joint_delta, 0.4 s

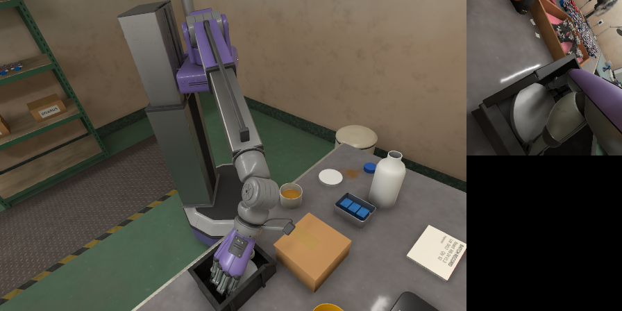R joints 74 76 311 -38 -59 52, 193 -824 16, -20 10 -98, -42 -91 -1, 93, tips 15 -10 122, 22 101 120, 3 99 123, -12 94 119, -28 95 102. Torso joints 689. Camera 304 -1141 650, -16 77 -62, 99 9 -14

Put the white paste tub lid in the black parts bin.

R500501499500500500499t500499500i500501500m500501500r500501500l500500500
